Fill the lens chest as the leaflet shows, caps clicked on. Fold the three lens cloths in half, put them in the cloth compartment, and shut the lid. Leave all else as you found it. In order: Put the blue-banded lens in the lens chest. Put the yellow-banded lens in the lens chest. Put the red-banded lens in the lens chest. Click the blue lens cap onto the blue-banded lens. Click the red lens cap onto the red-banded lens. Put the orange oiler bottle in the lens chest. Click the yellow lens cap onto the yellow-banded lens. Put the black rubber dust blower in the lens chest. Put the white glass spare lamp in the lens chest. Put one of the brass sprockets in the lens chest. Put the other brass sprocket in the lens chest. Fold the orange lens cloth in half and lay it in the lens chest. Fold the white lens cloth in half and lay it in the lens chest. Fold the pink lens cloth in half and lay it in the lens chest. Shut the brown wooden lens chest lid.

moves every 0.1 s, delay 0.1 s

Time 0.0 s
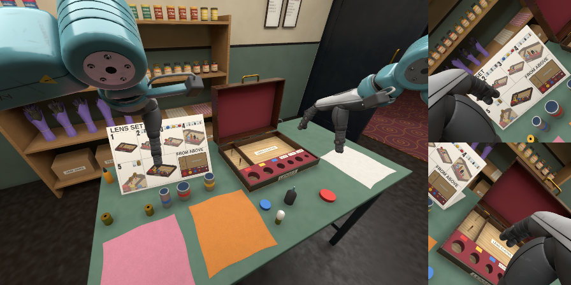C535 R573559342500600500467500594096t515488623i521606624m504606625e627552280 L471552322500600500533500406096t515512623i521394624m504394625e413517271 E480535

hold
E510506
E535520
E567538
E591552
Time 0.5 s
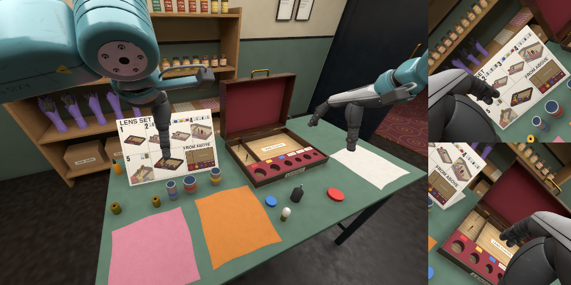C537 R582558336500600500474500597096t515488623i521606624m504606625e630551270 L479551325500600500526500403096t515512623i521394624m504394625e416516279 E485538

E598556
E582547
E551529
hold
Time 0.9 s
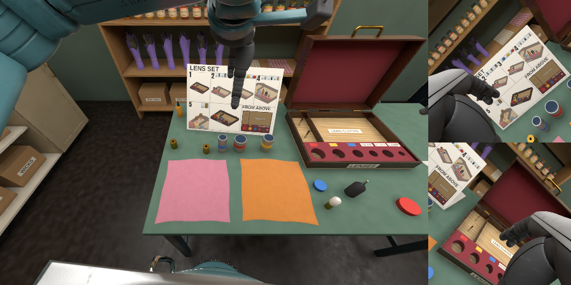C551 R618554297500600500515500599096t515488623i521606624m504606625e637546218 L519546329500600500485500401096t515512623i521394624m504394625e444512311 E508551

hold
hold
hold
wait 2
L500502502t500497501i500503501m500503500
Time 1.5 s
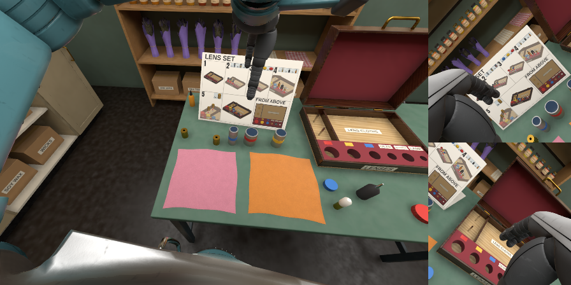C552 R620553294500600500518500598096t515488623i521606624m504606625e636546214 L522545328500600500482500402096t515512623i521394624m504394625e446511313 E510552

L500506504t500492501i500508501m500509500
L500511508t500488501i500511501m500512500
L500516512t500488500i500512500m500512500
L500522517t500498500i500501500m500501500
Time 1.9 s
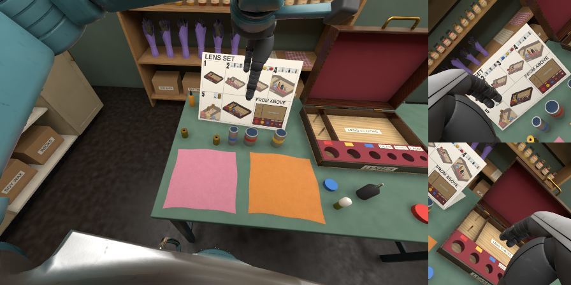C552 R620553294500600500518500598096t515488623i521606624m504606625e636546214 L522549331500600500482500402083t515502625i521405626m504404625e446513314 E510552

L500528520t500488501i500508501m500505500
L500532523t500496500i500504500m500505500
L500534525i500502500m500505500
L500535526t500503499i500497499m500501500
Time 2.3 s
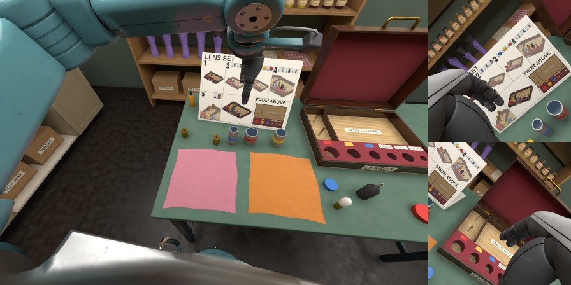C552 R620553294500600500518500598096t515488623i521606624m504606625e636546214 L523561340500600500482500402068t515493625i521412626m504410625e445519316 E510552

L501536526t500490500i500505500m500504500
L501536526t499500500i500500499m500501500
L501535526t500501500i500501500
L500536524
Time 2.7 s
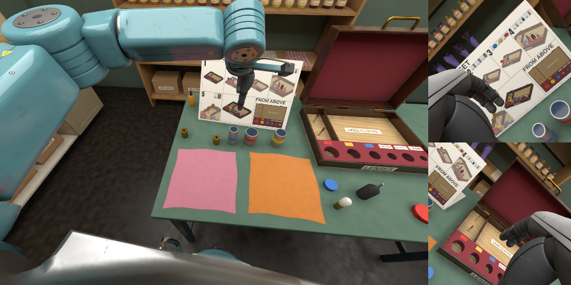C552 R620553294500600500518500598096t515488623i521606624m504606625e636546214 L523576351500600500482500402064t515491625i521412625m504413625e445528317 E510552

L500537522
L500538519
L501538516
L501538512
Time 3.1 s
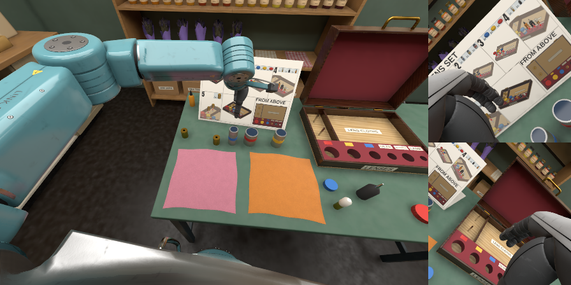C552 R620553294500600500518500598096t515488623i521606624m504606625e636546214 L523591360500600500482500402068t515494624i521412626m504412625e447536318 E510552

L501535509
L500529506
L500523503
L500516502
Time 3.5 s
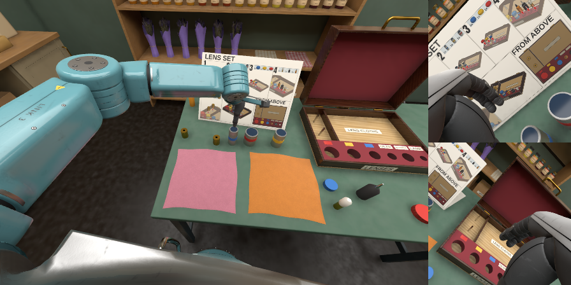C552 R620553294500600500518500598096t515488623i521606624m504606625e636546214 L524605363500600500482500402068t515494624i521412626m504412625e449544318 E510552

L501510501
hold
L500502500
hold
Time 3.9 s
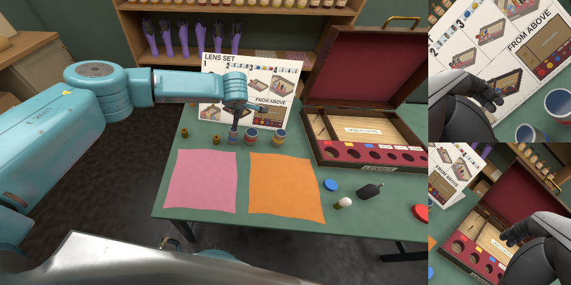C552 R620553294500600500518500598096t515488623i521606624m504606625e636546214 L524609363500600500482500402068t515494624i521412626m504412625e450547317 E510552

L499500500
hold
L500500500t500495500i500504500m500505500
L500502500
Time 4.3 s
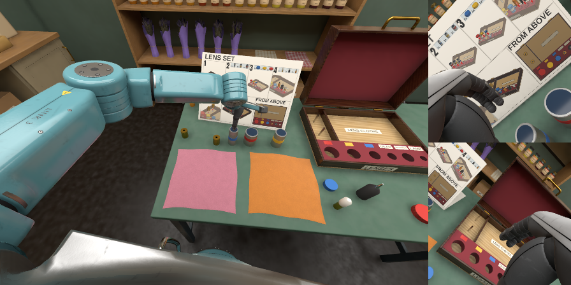C552 R620553294500600500518500598096t515488623i521606624m504606625e636546214 L524609363500600500482500402066t515493624i521413626m504413625e450547317 E510552

L501506500i500504500m500505500
L501511500t500501500i500499500m500501500
L500515499t500493500i500505500m500502500
L500519499t500499500i500502500
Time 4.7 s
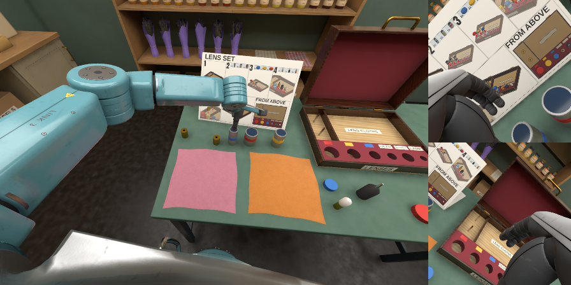C552 R620553294500600500518500598096t515488623i521606624m504606625e636546214 L524613363500600500482500402058t515489625i521416626m504417625e450549317 E510552

L500522499t500495500i500503500m500502500
L501523500t500501500m500501500
L501521500
L501517499
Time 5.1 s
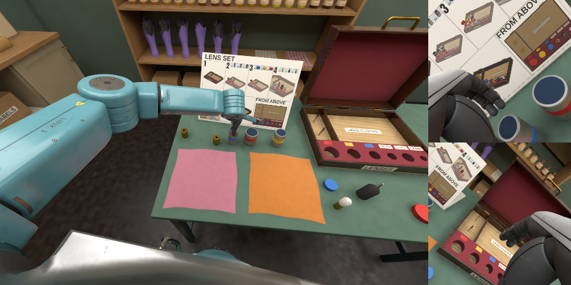C552 R620553294500600500518500598096t515488623i521606624m504606625e636546214 L524621363500600500482500402053t515487625i521418626m504419625e452553316 E510552

L500513499
L500508500
L500504501
hold
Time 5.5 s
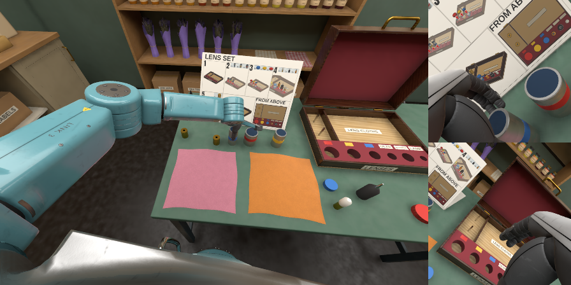C552 R620553294500600500518500598096t515488623i521606624m504606625e636546214 L524626363500600500482500402054t515487625i521419626m504419625e453556315 E510552

hold
L500500499
hold
Lt500497500i500503500m500503500
Lt500492500i500508500m500509500
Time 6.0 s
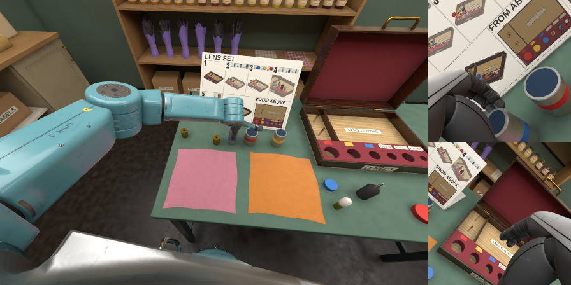C552 R620553294500600500518500598096t515488623i521606624m504606625e636546214 L524626363500600500482500402054t515487625i521419626m504419625e453556315 E510552

Lt500488500i500512500m500512500
Lt500489500i500512500m500511500
Lt500496500i500506500m500502500
Lt500498499i500503499m500502499
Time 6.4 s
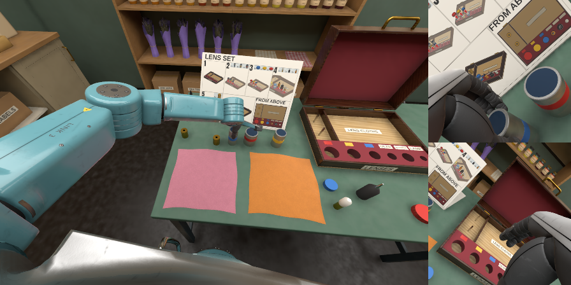C552 R620553294500600500518500598096t515488623i521606624m504606625e636546214 L524626363500600500482500402033t515478625i521430626m504430626e453556315 E510552

Lt501488497i500508498m500504498
Lt501479494i499513496m500507497
Lt501483496i499510497m500506498
Li499511497m500507498
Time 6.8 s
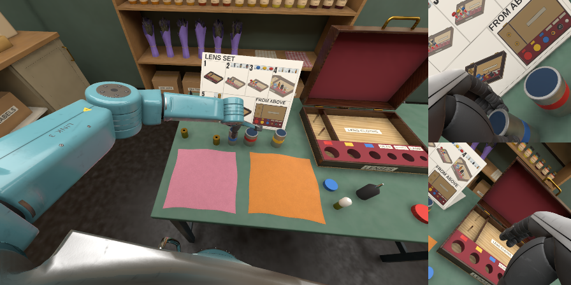C552 R620553294500600500518500598096t515488623i521606624m504606625e636546214 L524626363500600500482500402031t515477624i521431625m504430625e453556315 E510552

hold
hold
L500497500
L500494500
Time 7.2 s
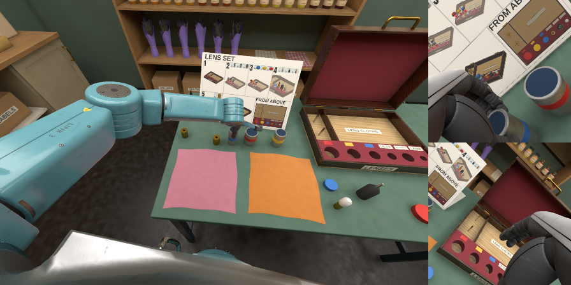C552 R620553294500600500518500598096t515488623i521606624m504606625e636546214 L524626363500600500482500402031t515477624i521431625m504431625e453556315 E510552

L500488500500501500500
L500483501
L500476501500501500500
L500471500500502500500t501481495i500512497
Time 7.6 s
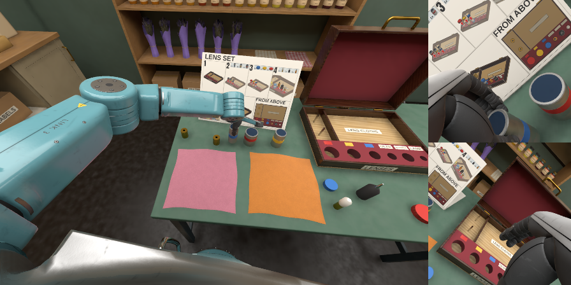C552 R620553294500600500518500598096t515488623i521606624m504606625e636546214 L524621363500600500481500402031t515477624i521431625m504431625e452554316 E510552

L500467500500502500500t501479494i500514496m501508498
L501466499500502500500t501477494i500515496
L506469498500503500500
L512473497500504500500m500509497
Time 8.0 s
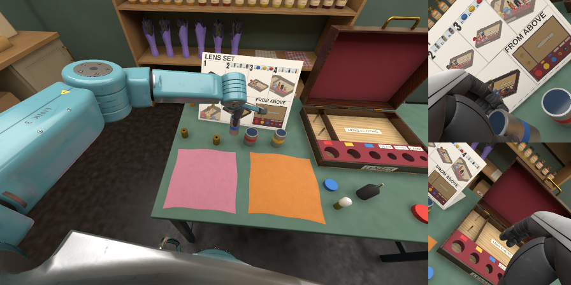C552 R620553294500600500518500598096t515488623i521606624m504606625e636546214 L524607363500600500478500403031t515476624i522432625m504430625e449547317 E510552

L520480495500505500500t502477493
L525485494500506500500
L528490493500507500500
L528493493500507500500
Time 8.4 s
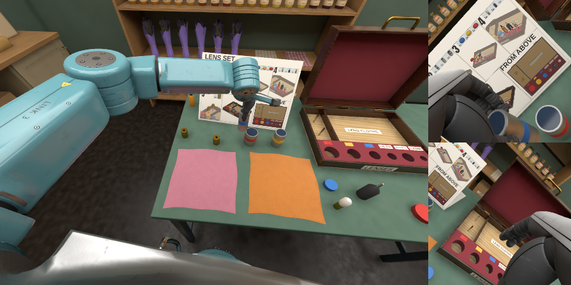C552 R620553294500600500518500598096t515488623i521606624m504606625e636546214 L533600361500600500470500405031t515476624i522432625m504430625e454542317 E510552

L524495494500506500500
L519496495500504500500
L512497497500503500500
L508498498
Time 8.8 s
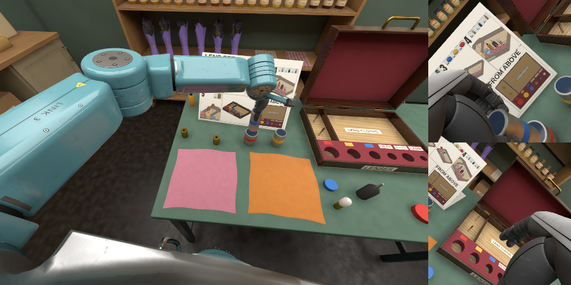C552 R620553294500600500518500598096t515488623i521606624m504606625e636546214 L542598358500600500463500407031t515476624i522432625m504430625e462541316 E510552

hold
hold
Lt503477494
hold
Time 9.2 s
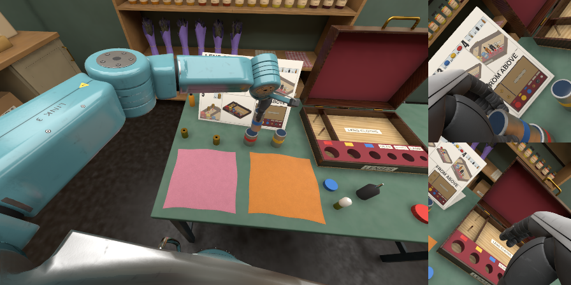C552 R620553294500600500518500598096t515488623i521606624m504606625e636546214 L544598358500600500462500408031t515476624i522432625m504430625e464541315 E510552

hold
B500498500
Lt503478494 B500492500
B500484500
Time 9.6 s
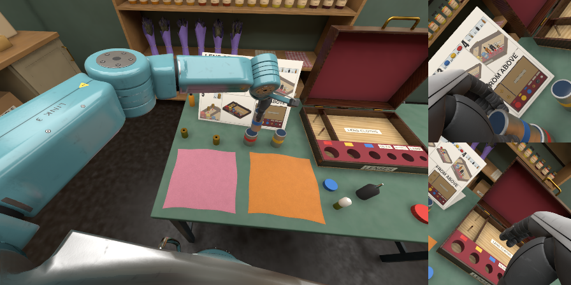C552 R620553294500600500518500598096t515488623i521606624m504606625e636546214 L544598358500600500462500408031t515476624i522432625m504430625e464541315 E510552

B500475500
B501466500
B501458500
Lt502479494i498514496 B501452500
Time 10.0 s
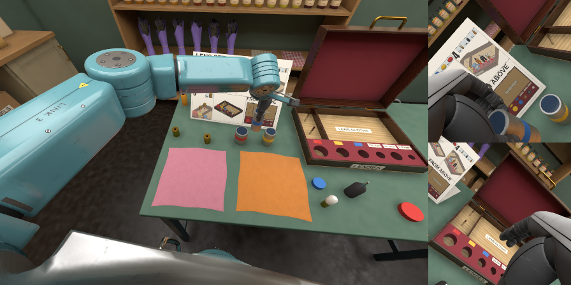C552 R620553294500600500518500598096t515488623i521606624m504606625e634546214 L544598358500600500462500408031t516476624i522432625m504431625e462541316 E510552

B500447500
L501499499 B500442500
B501437501
B501434501
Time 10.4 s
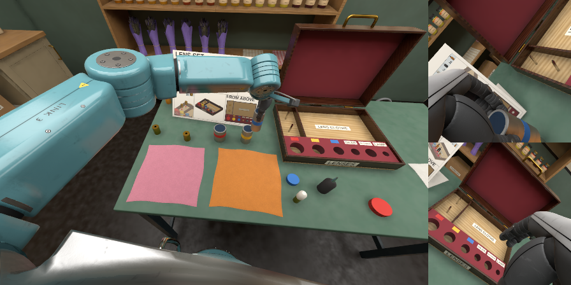C552 R620553294500600500518500598096t515488623i521606624m504606625e633546215 L544598358500600500462500408031t516477624i520432625m504431625e461541316 E510552

Lt501478493 B501432500
B501431500
B501432500
B501433500
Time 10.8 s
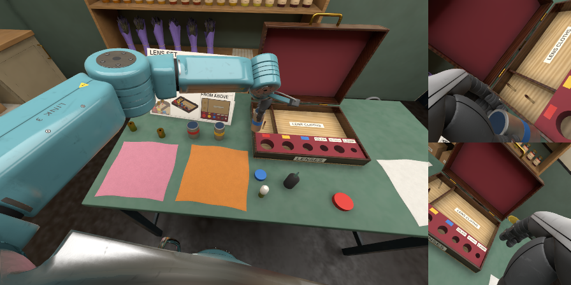C552 R620553294500600500518500598096t515488623i521606624m504606625e632546215 L544598358500600500462500408031t516477624i520432625m504431625e460541316 E510552

B501435500
B501439501
Lt500477494i500515496 B501444501
B500449500
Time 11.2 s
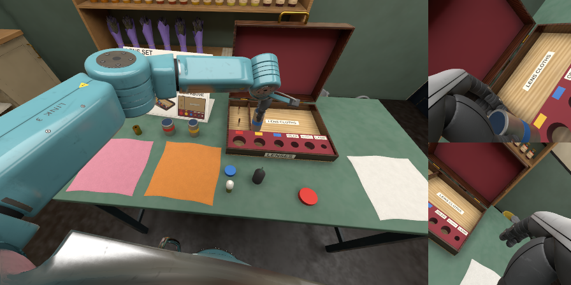C552 R620553294500600500518500598096t515488623i521606624m504606625e633546215 L544598358500600500462500408031t516477624i520432625m504431625e460541316 E510552

B500455500
B500462500
B501470500
B501478500
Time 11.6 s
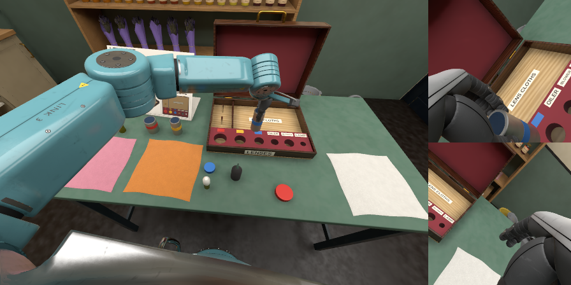C552 R620553294500600500518500598096t515488623i521606624m504606625e634546215 L543598358500600500462500408031t515477624i521432625m504431625e461541316 E510552

B500486500
Lt502478494i499513496
hold
hold
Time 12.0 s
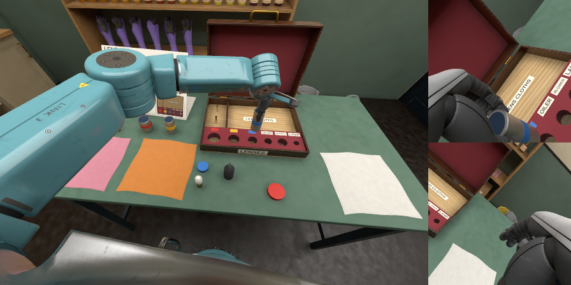C552 R620553294500600500518500598096t515488623i521606624m504606625e636546214 L544598358500600500462500408031t515477624i521432625m504431625e463541315 E510552

hold
hold
hold
hold
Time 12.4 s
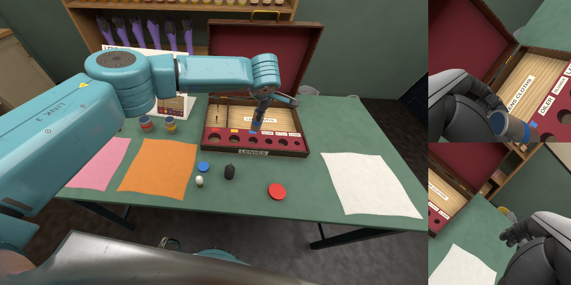C552 R620553294500600500518500598096t515488623i521606624m504606625e636546214 L544598358500600500462500408031t515477624i521432625m504431625e463541315 E510552

hold
E492500
E470497
E445494
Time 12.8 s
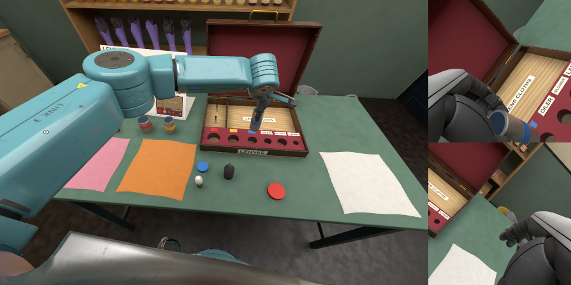C552 R619553296500600500516500599096t515488623i521606624m504606625e636546217 L541598358500600500464500407031t515477624i521432625m504431625e462541314 E509552

E432492
E440493
hold
hold
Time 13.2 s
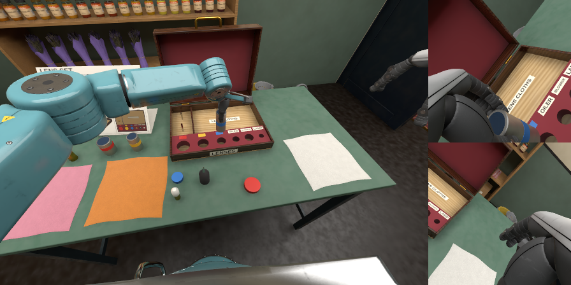C550 R599554324500600500491500600096t515488623i521606624m504606625e636547251 L507598364500600500489500401031t515477624i521432625m504431625e442542301 E494550

hold
hold
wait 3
L500501500
L500504500
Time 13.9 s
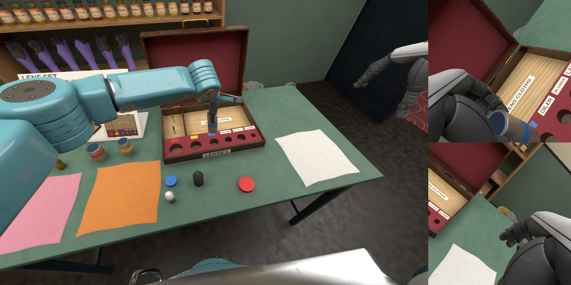C550 R595554327500600500487500599096t515488623i521606624m504606625e635547256 L503598364500600500492500400031t515477624i521432625m504431625e440542299 E492550

L501509501
L502513502
L502518502
L502521502e505517498
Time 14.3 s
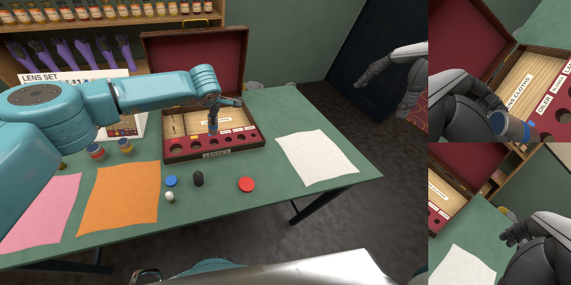C550 R595554327500600500487500599096t515488623i521606624m504606625e635547256 L503602364500600500492500400031t515477624i521432625m504431625e441544299 E492550

L502524502e505522497
L501523502e505519497
L501520501
L500515500
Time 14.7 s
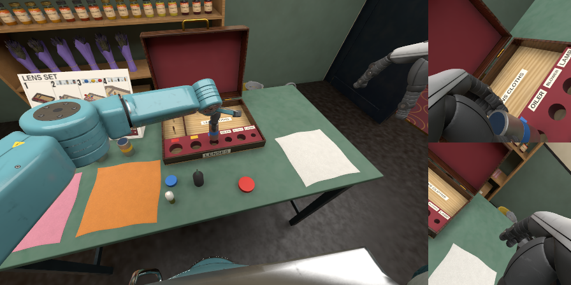C550 R595554327500600500487500599096t515488623i521606624m504606625e635547256 L504611365500600500492500400031t515477624i521432625m504431625e443551298 E492550

L500510500
L500506500
hold
hold
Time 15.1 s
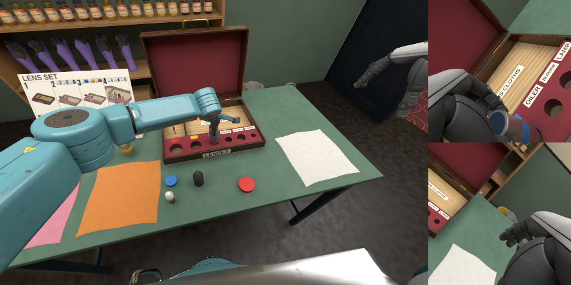C550 R595554327500600500487500599096t515488623i521606624m504606625e635547256 L504616365500600500492500400031t515477624i521432625m504431625e444554297 E492550

hold
L500501500
L500503500500501500500
L500505500
L500505500
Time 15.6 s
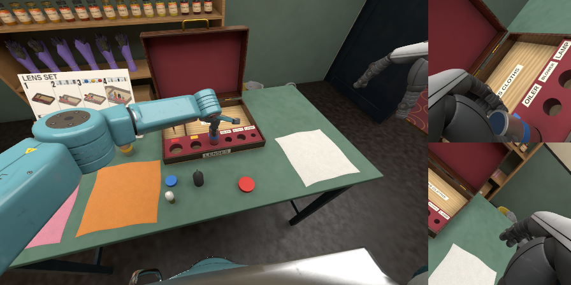C550 R595554327500600500487500599096t515488623i521606624m504606625e635547256 L504617365500600500492500400031t515477624i521432625m504431625e444555297 E492550

L500505500
L500505500
L500505500e501509498
L500505500e501511497
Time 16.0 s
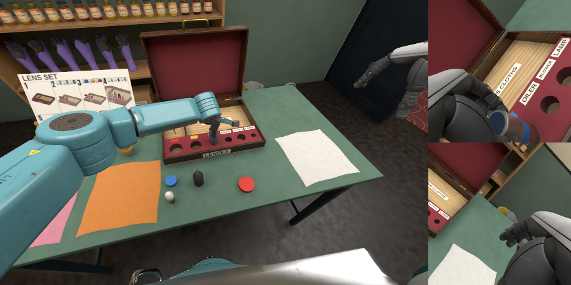C550 R595554327500600500487500599096t515488623i521606624m504606625e635547256 L504620365500600500491500400031t515477624i521432625m504431625e445557297 E492550

L500506500e501509498
L500505500
L500505500
L500505500
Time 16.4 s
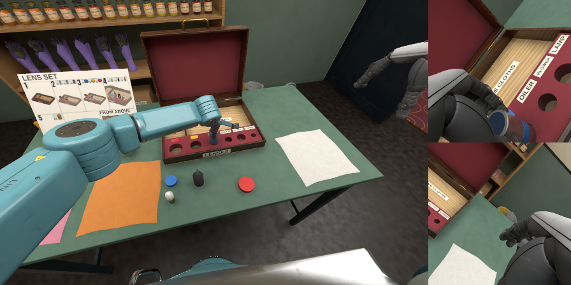C550 R595554327500600500487500599096t515488623i521606624m504606625e635547256 L504622365500600500492500400031t515477624i521432625m504431625e445559296 E492550

L500505500
L500505500
L500505500
L500506500
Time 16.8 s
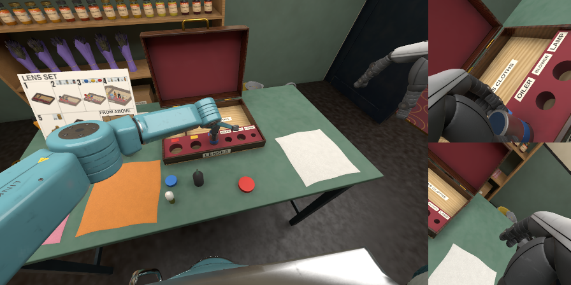C550 R595554327500600500487500599096t515488623i521606624m504606625e635547256 L504624365500600500491500400031t515477624i521432625m504431625e446560296 E492550

L500505500
L499507499
L499499500t502477493i500514496
hold
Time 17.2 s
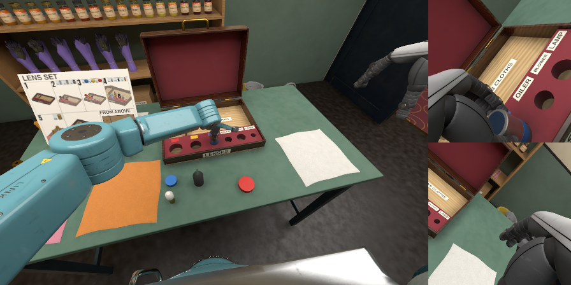C550 R595554327500600500487500599096t515488623i521606624m504606625e635547256 L504625366500600500491500400031t515477624i521432625m504431625e446561296 E492550

L500500500
hold
hold
hold
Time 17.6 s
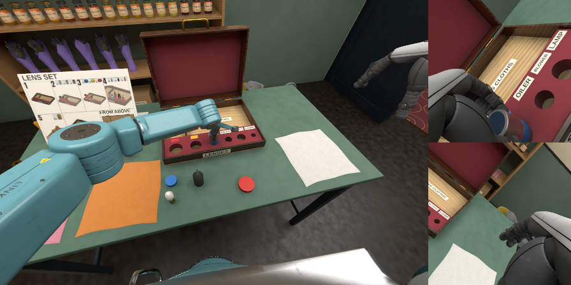C550 R595554327500600500487500599096t515488623i521606624m504606625e635547256 L504625365500600500492500400031t515476624i521432625m504431625e446561295 E492550

L499500500t501488498i499507499m500504499
Lt500500501i500501500m500501500
Lt500501500i500499500m500499500
L500501500t500501500i500499500m500498500
Lt500501499i500498500m500498500
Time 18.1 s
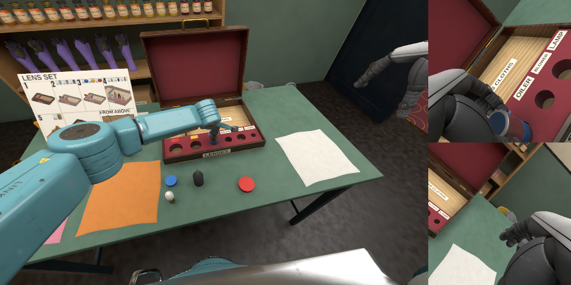C550 R595554327500600500487500599096t515488623i521606624m504606625e635547256 L504625365500600500491500400034t515479625i521430626m504429625e446561296 E492550

Lt500502500i500497500m500497500
Lt500508500i500490500m500492500
Lm500492500
hold
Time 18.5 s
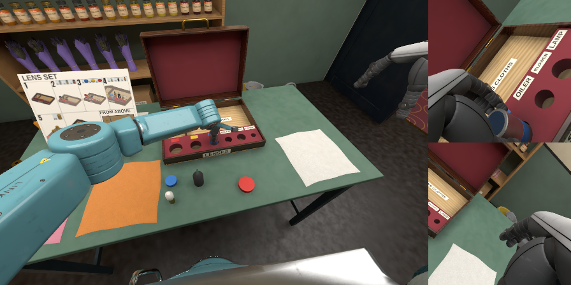C550 R595554327500600500487500599096t515488623i521606624m504606625e635547256 L504625365500600500492500400045t515483624i521423626m504423626e446561295 E492550

Lt500502500
hold
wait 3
L500497500t500505500i500495500m500495500
L500492500t500507500i500493500m500493500
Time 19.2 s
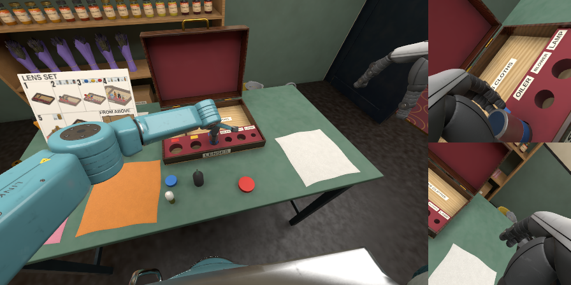C550 R595554327500600500487500599096t515488623i521606624m504606625e635547256 L504625365500600500491500400053t515487624i521420626m504420626e446561295 E492550

L500485500
L499479500
L498472500
L494469499
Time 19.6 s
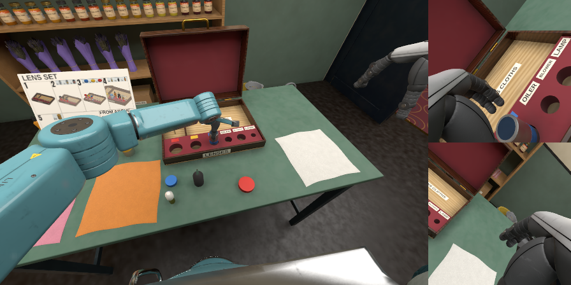C550 R595554327500600500487500599096t515488623i521606624m504606625e635547256 L503616365500600500491500400066t515493624i521413626m504413626e443556297 E492550

L485472499500498500500
L475480498500497500500
L464490497500496500500
L456496496500495500500
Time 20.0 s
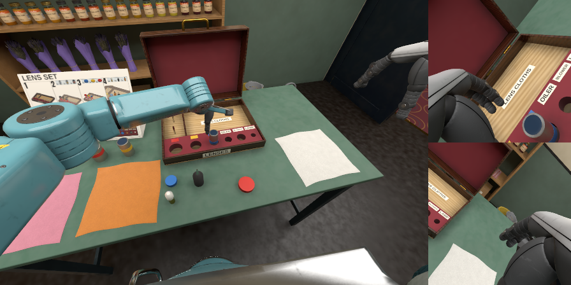C550 R595554327500600500487500599096t515488623i521606624m504606625e635547256 L496608365500600500494500400066t515494624i521413626m504413626e436552298 E492550

L453501496500495500500
L452502496499495500500
L452502496499495500500
L452501496500494500500
